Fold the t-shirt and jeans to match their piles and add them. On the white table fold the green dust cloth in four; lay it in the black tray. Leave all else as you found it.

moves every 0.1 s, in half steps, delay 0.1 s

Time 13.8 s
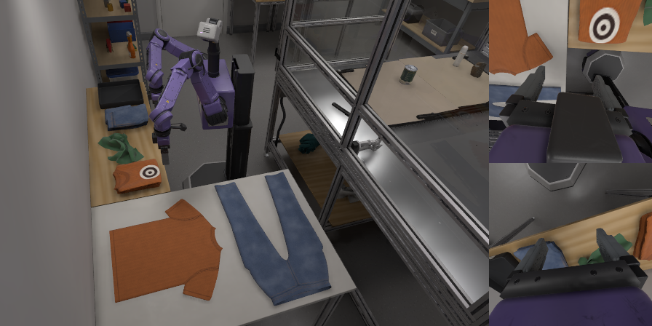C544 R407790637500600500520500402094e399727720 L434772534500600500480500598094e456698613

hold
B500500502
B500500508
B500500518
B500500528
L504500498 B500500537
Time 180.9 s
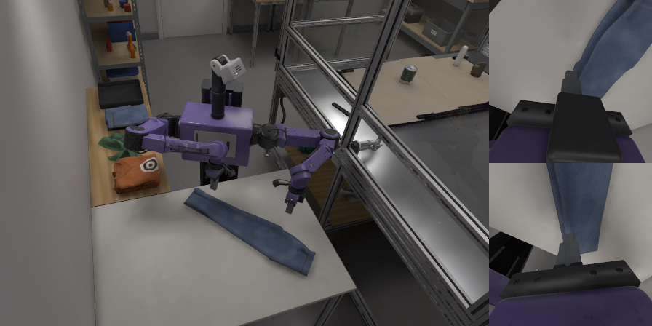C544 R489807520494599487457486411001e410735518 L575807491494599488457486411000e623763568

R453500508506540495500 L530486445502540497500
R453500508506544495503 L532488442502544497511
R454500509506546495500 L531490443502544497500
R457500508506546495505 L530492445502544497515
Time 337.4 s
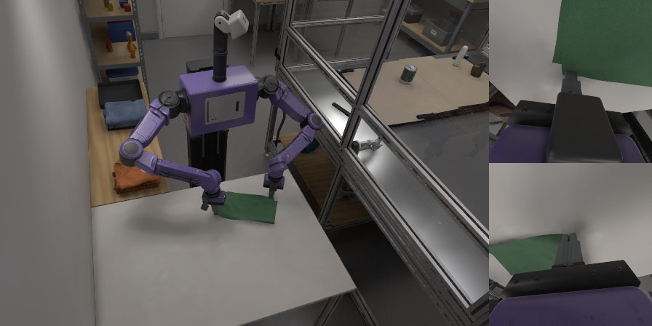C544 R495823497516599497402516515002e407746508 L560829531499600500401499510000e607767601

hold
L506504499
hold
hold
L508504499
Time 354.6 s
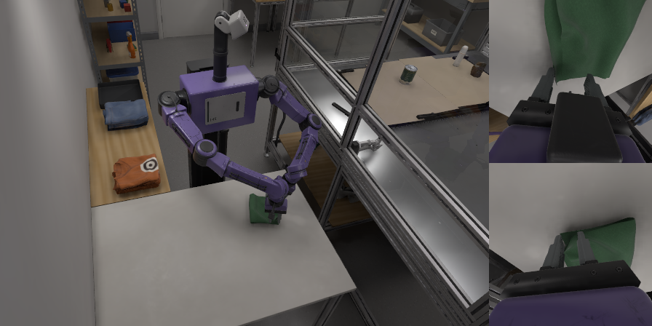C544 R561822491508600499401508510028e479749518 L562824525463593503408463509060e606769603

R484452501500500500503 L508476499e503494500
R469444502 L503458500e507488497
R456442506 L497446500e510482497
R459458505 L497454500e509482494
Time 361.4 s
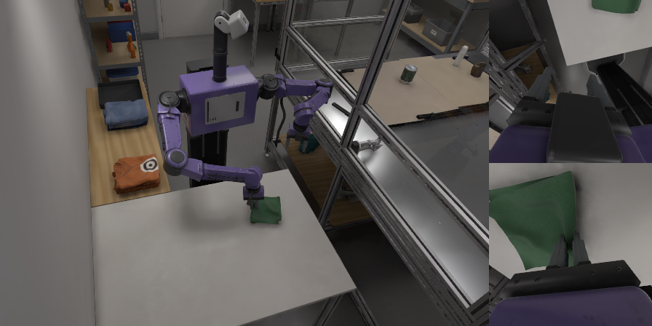C544 R539829512513599500401513499014e451753506 L583775560500600500400500510071e619736634

R510498500
R510498500
hold
R503496500e500506503
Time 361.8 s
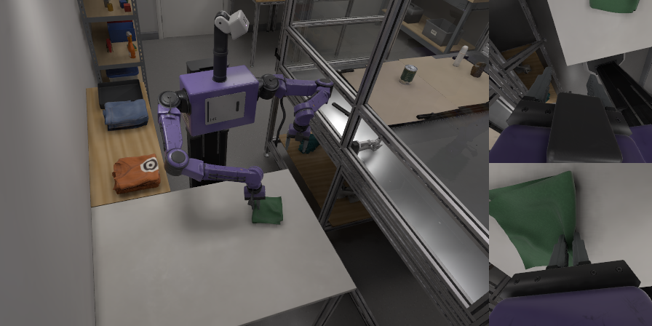C544 R541828512514599500401514499014e452754506 L583775560500600500400500510071e620736634

hold
hold
hold
hold
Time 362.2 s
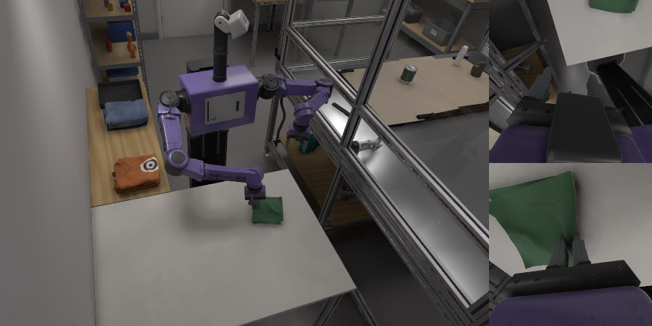C544 R541828512514599500401514499014e452754507 L583775560500600500400500510071e619735634

R502492501500500503500
R506484502
R510474500501500506500
R513470499501500506500
R513466499500500507500
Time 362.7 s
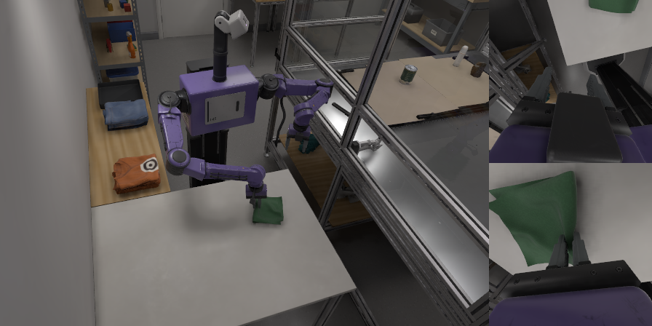C544 R542825512512599500401512500014e454752506 L583775561500600500400500510071e619735634

R514464501500500507500
R514464501500500507500
R514466501500500507500
R512470501
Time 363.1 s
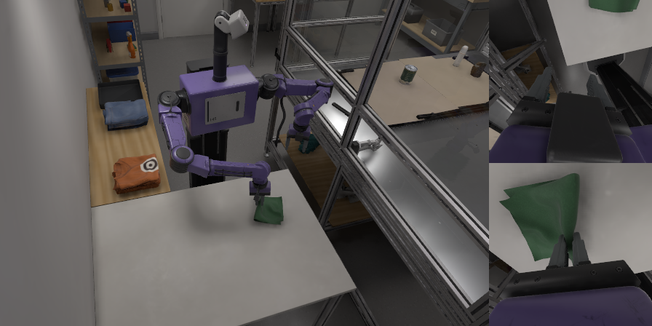C544 R545819512508600500400508499014e458748507 L583775561500600500400500510071e620736634

R508476499499500504500
R504484501
R503492500500500503500
hold
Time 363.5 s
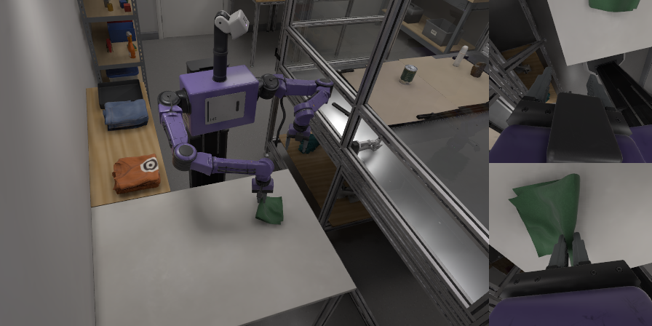C544 R546815512506600500400506499014e460746507 L583775561500600500400500510071e620736634

R500500500
hold
hold
R519472504499500502500
R540444507500500503500
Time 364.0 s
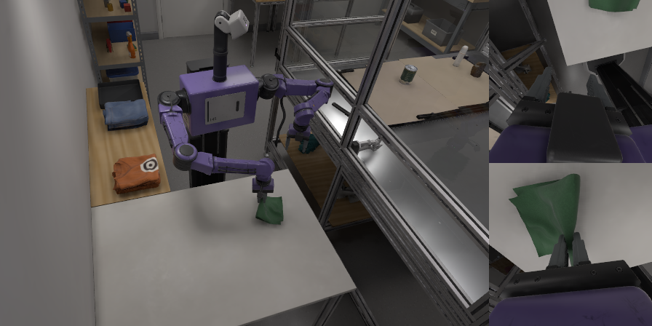C544 R546815512505600500400505499014e461746507 L583775560500600500400500510071e620735634

R553422506499500504500
R548422502500500507500
R536428499
R522432494501502506500
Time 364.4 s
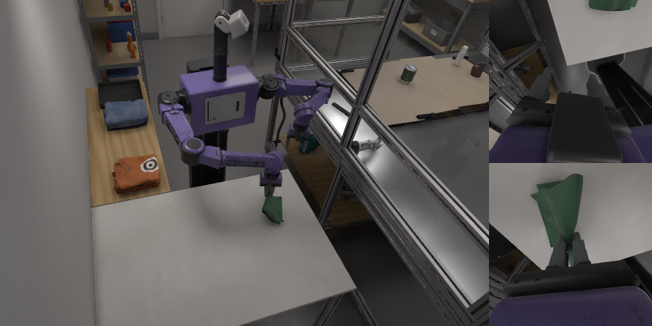C544 R554804513502600500400502499014e468740509 L583775561500600500400500510071e620736634

R505438486500510503500
R491442479499518502500
R471448472500524500500
R456450466500526500500
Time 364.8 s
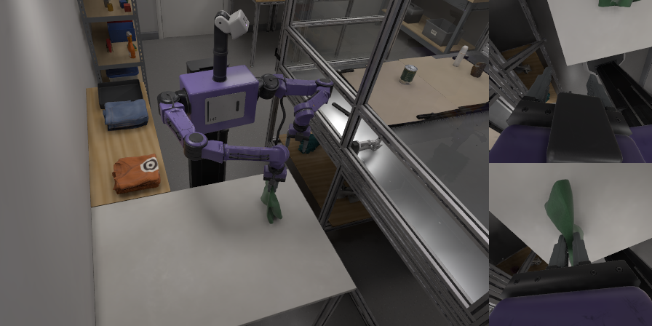C544 R554792510500600500400500507014e470732510 L583775561500600500400500510071e620735634

R439452458500528500500
R430454454502528501500
R425458450502528501500
R423462449502528501500
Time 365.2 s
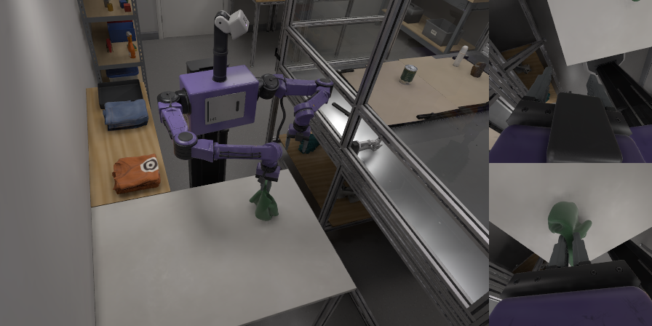C544 R543784503501600500403501524014e459728505 L583775560500600500400500510071e619735634

R425466450499528502500
R428468453499528502500
R431472455499530502500
R434474455502530501500
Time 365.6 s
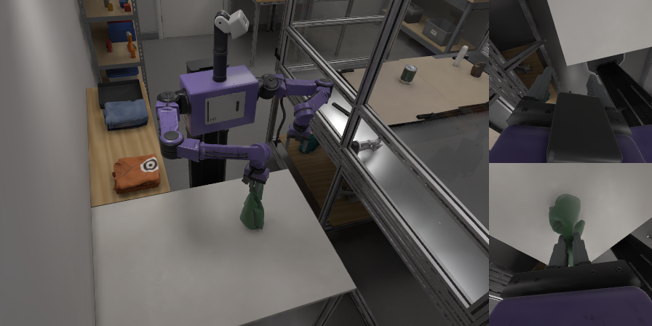C544 R531779494500600500408500540014e447726502 L583775560500600500400500510071e619735635

R434476452500532500500
R434478452500532500500
R431480452500530500500
R432482454502530501500
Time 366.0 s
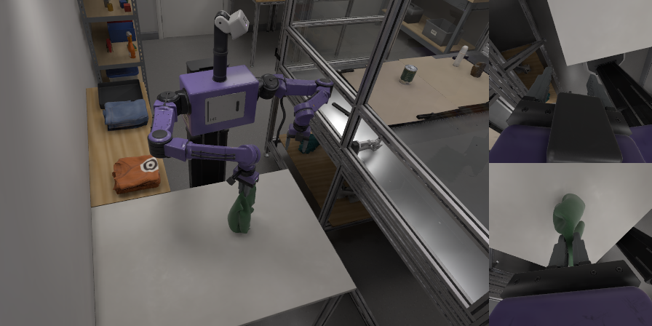C544 R520775486501600500417501556014e437724501 L583775560500600500400500510071e619735634

R432482451502530501500
R434482452499532502500
R432482451499532502500
R432484454499532502500
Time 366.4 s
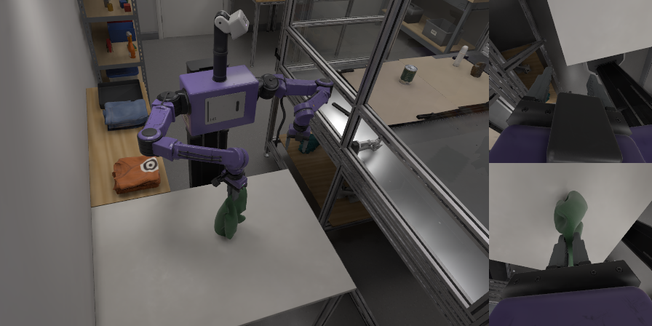C544 R508772478500600500429500570014e428723502 L583775560500600500400500510071e619735634

R431484452500532500500
R432484454500532500500
R432484451500532500500e460502508
R434486452500532500500
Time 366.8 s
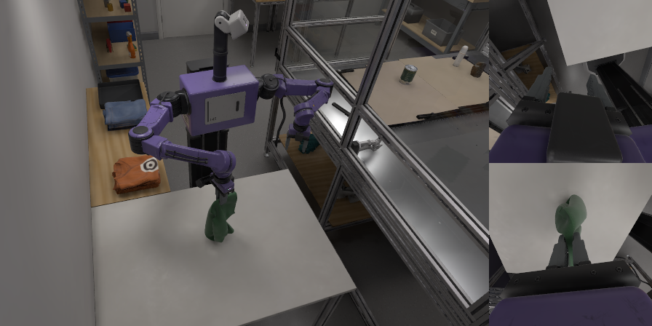C544 R498769471500600500441500581014e422722503 L583775560500600500400500510071e619735634

R432488451500532500500
R437490454500530500500
R453492469
R475496484
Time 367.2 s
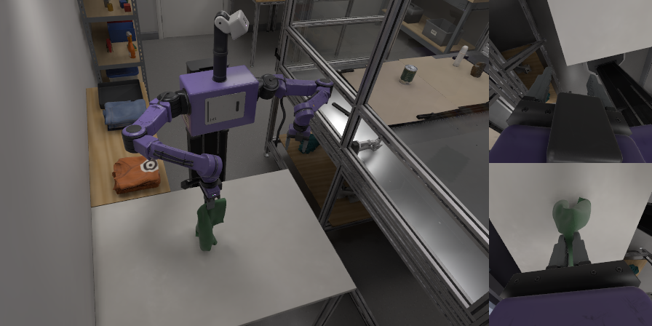C544 R486767462501600500458500591014e414723505 L583775560500600500400500510071e620736634

hold
R500500500499502502500
hold
hold
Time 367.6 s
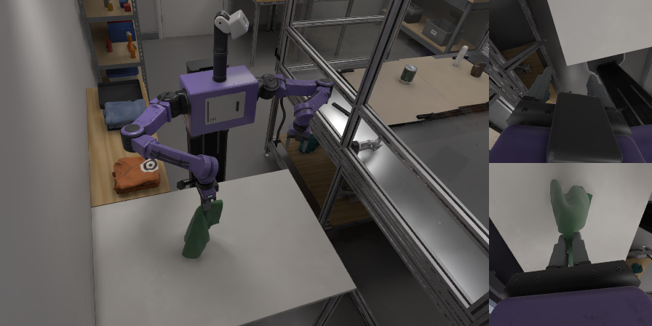C544 R485767462500600500459501591014e414723505 L583775560500600500400500510071e620736634

hold
hold
hold
hold
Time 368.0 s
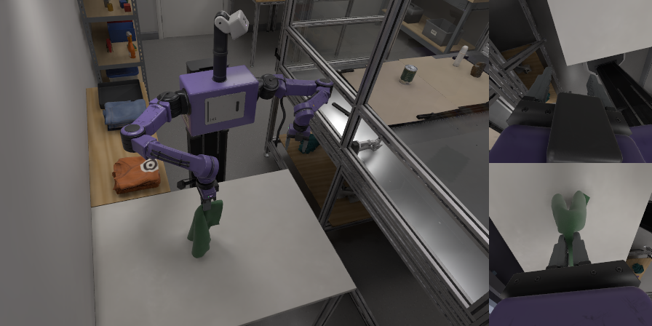C544 R485767462500600499460501591014e414723505 L583775560500600500400500510071e619736634

hold
hold
hold
hold
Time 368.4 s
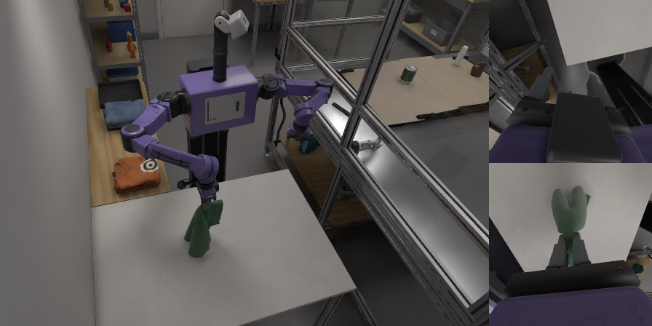C544 R485767462500600499459501591014e414723505 L583775560500600500400500510071e619736634

hold
hold
hold
hold
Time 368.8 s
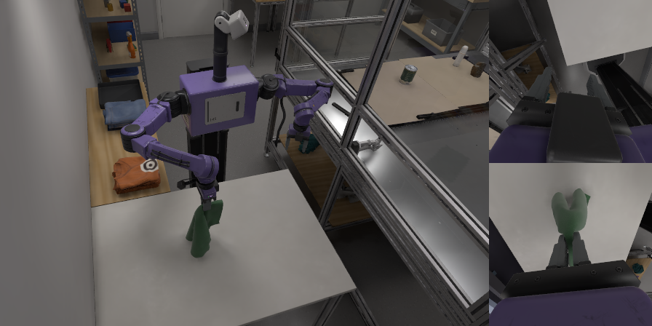C544 R485767462500600499459501591014e414723505 L583775560500600500400500510071e620736634

hold
hold
hold
hold
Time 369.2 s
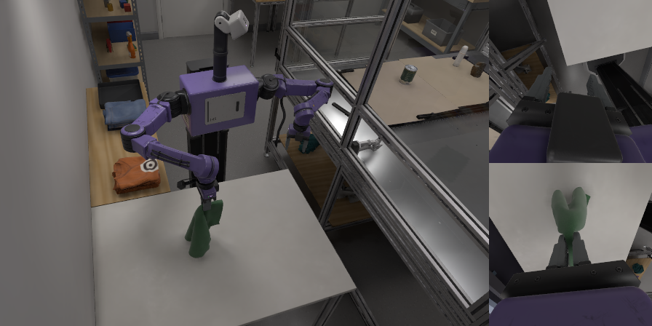C544 R485767462500600499459501591014e414723505 L583775560500600500400500510071e620736634

hold
hold
hold
hold
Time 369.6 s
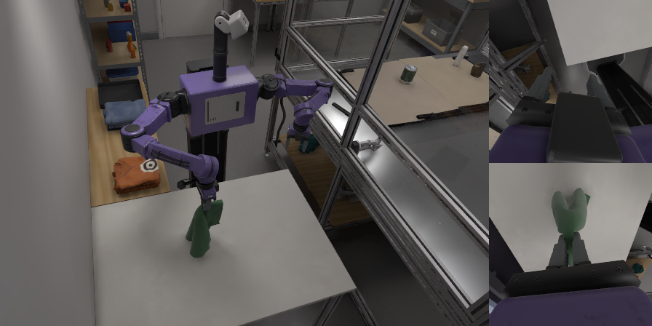C544 R485767462500600499459501591014e414723505 L583775560500600500400500510071e620736634

hold
hold
hold
hold
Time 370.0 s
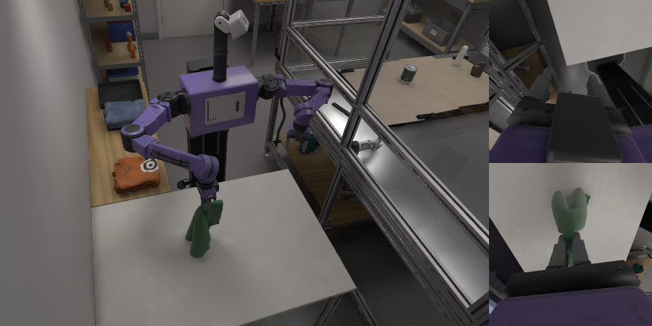C544 R485767462500600499459501591014e414723505 L583775560500600500400500510071e620736634

hold
hold
hold
hold
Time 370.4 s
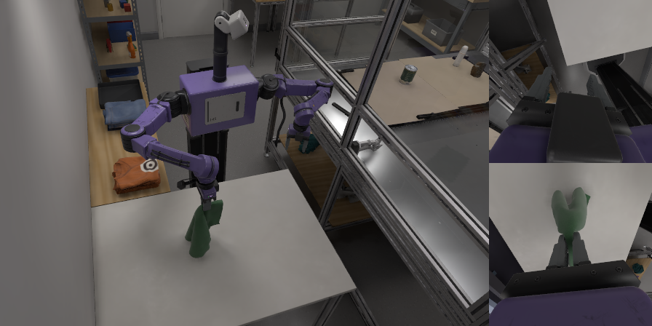C544 R485767462500600499459501591014e414723505 L583775560500600500400500510071e620736634

hold
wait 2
R521498495502490501500
R539500491502480501500
R554500490500474500500
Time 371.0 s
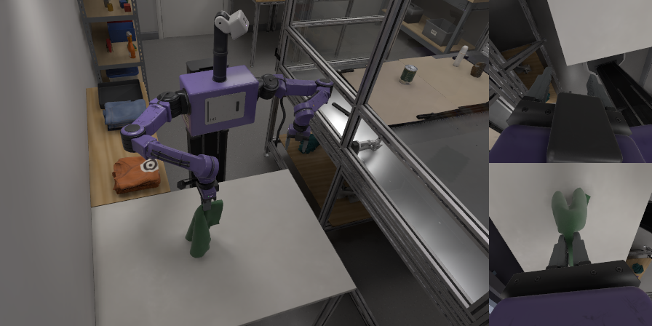C544 R487767461500600500457500590014e417722504 L583775561500600500400500510071e620736634

R559502491498472499500
R555500495498472499500
R553502499500472500500
R550502502500472500500
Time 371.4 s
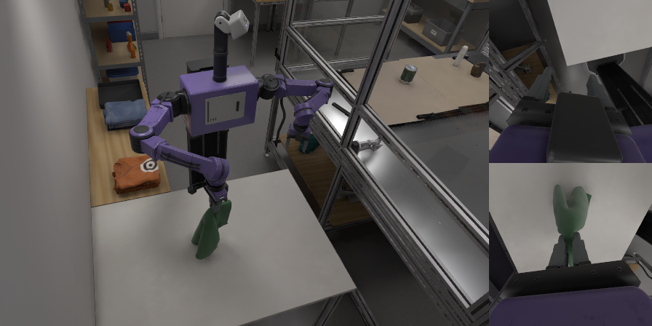C544 R496767460500600500443500582014e425721502 L583775560500600500400500510071e619736634

R549502504500472500500
R549502508500472500500
R547502510500472500500
R543504512498472499500
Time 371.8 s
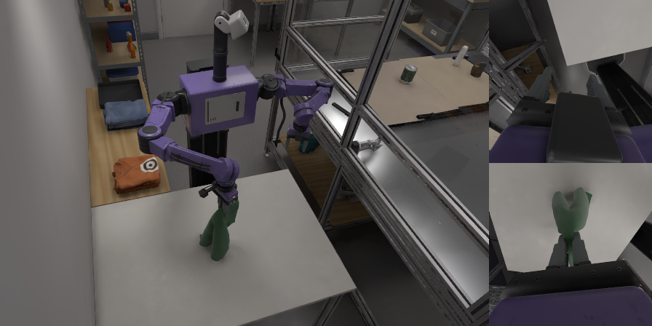C544 R505768461499600500430499572014e433720502 L583775560500600500400500510071e619736634

R542506513498472499500
R540510519500472497500
R540512524501470498500
R537518531500470500500
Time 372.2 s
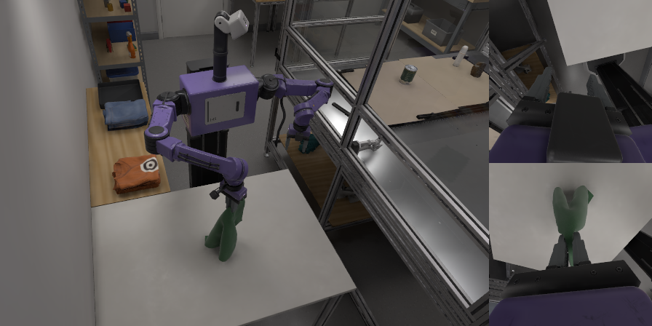C544 R511769463500600499421500561014e437721502 L583775560500600500400500510071e619736634

R534522535500472500500
R531526539500472500500
R530530541500472500500
R527532544500472500500
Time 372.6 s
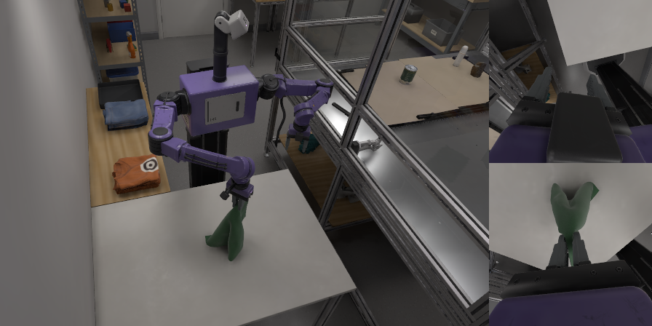C544 R518773469500600500410500544014e440722502 L583775561500600500400500510071e619736634

R526534546500472500500
R523534546500472500500
R520534547500472500500
R519534548500478500500
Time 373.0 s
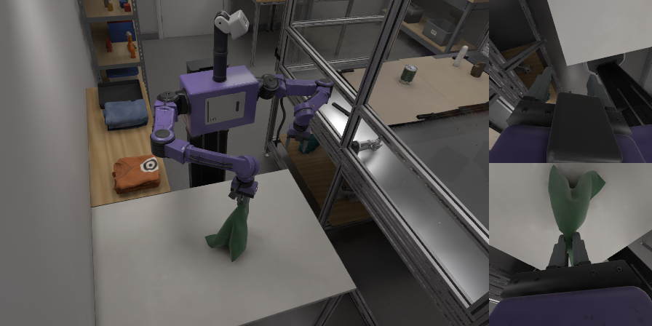C544 R522778476500600500405500531014e442724502 L583775560500600500400500510071e619736634

R516534549501484498500
R515536551501488498500
R512536551501490498500
R510538554502490501500
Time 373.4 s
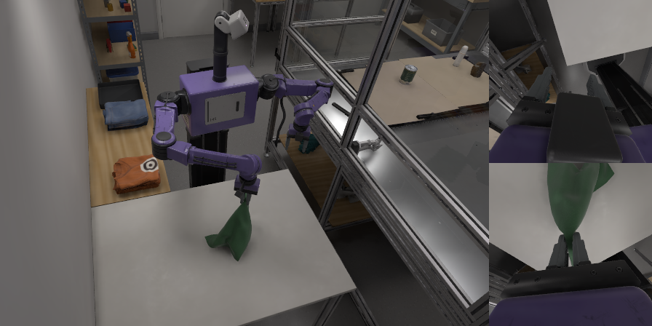C544 R525784484500600500402500520014e442727501 L583775561500600500400500510071e620736634

R508540557502490501500
R507540559500490500500
R505542561500490500500e504530501
R505542561500490500500
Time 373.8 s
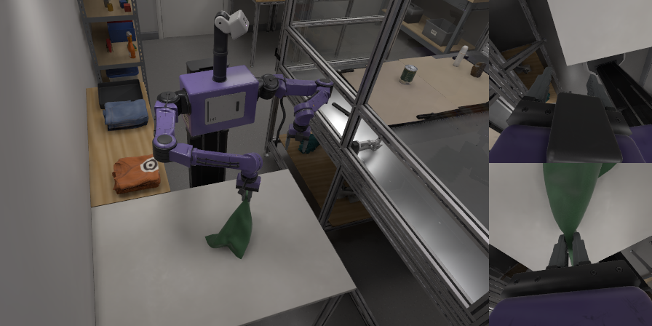C544 R526791495500600500401500513014e443732501 L583775560500600500400500510071e619736634

R504542562500492500500
R504542562500492500500
R503540561500492500500
R503540561500492500500
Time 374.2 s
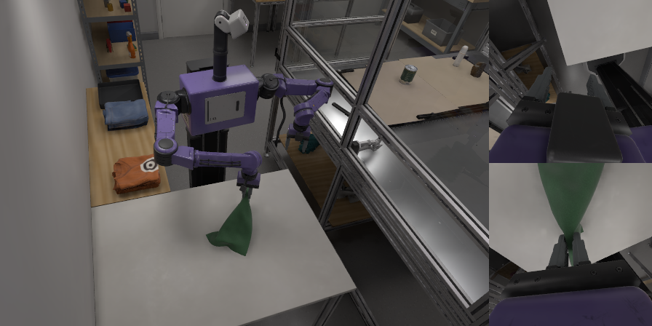C544 R527798505500600500400500508014e444736502 L583775560500600500400500510071e619735635

R504540560
R504540560
R504540560
R503540557
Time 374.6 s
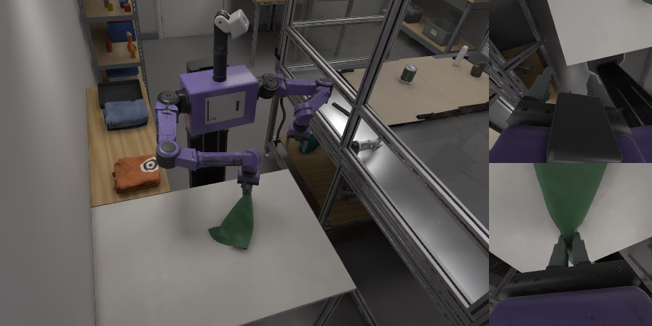C544 R528805515500600499400500505014e446740502 L583775561500600500400500510071e619735635

R502540558
R502540558
R502540558
R501540557
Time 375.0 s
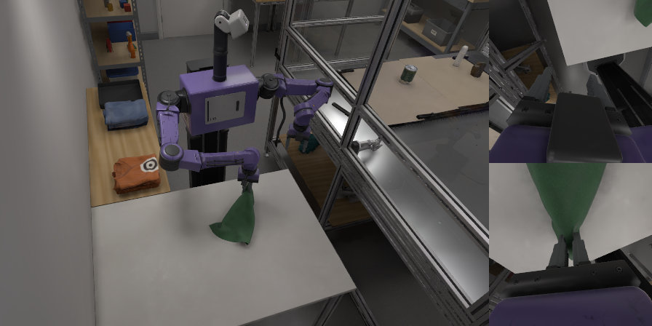C544 R528811524500600500400500505014e448744503 L583775560500600500400500510071e619735635

R499540559
R499540559
R499538556
R499528539
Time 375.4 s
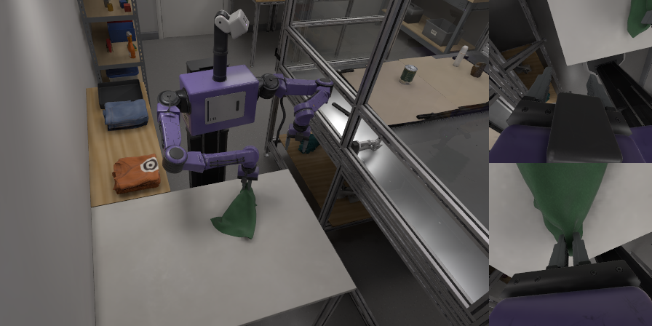C544 R528819535500600500400500505014e452750505 L583775560500600500400500510071e619735635

hold
hold
hold
R500500500500500500510
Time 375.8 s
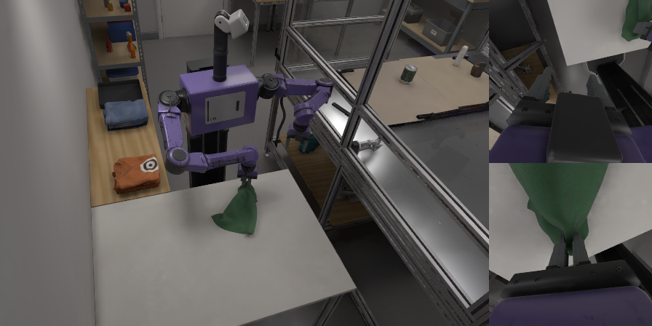C544 R528822539500600500400500505014e453751506 L583775561500600500400500510071e619735635

hold
R500502500500500500511
hold
R500504500500500500517
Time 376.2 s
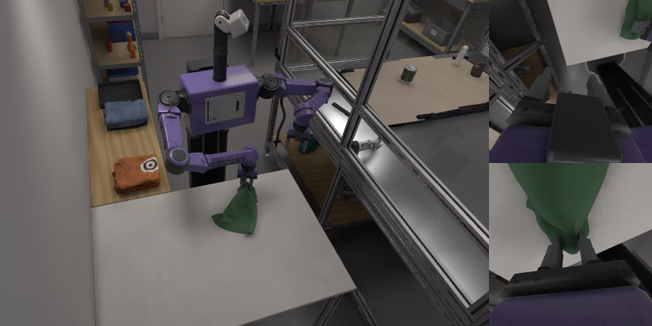C544 R528822539500600500400500505033e453751506 L583775561500600500400500510071e619735635

R500504500
R498498499
R497460498
R495420494
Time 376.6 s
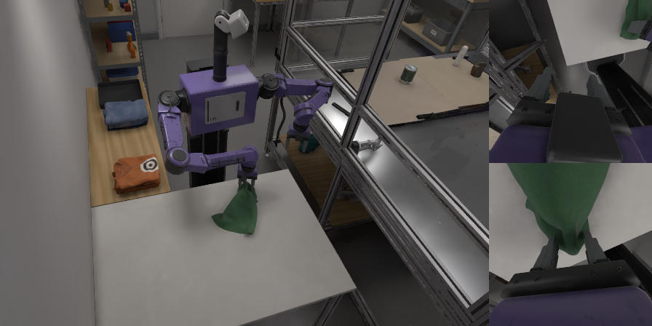C544 R528822539500600500400500505050e452751506 L583775561500600500400500510071e619735635

R491396489
R483398485
R472412477502504501500
R459426468502506501500
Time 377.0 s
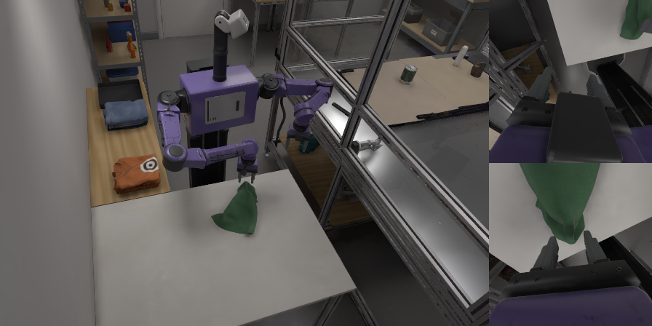C544 R526806537500600499400501506050e449741503 L583775561500600500400500510071e619735635

R441436455502510501500
R425440446500510500500
R413446437500510500500
R403452432500510500500
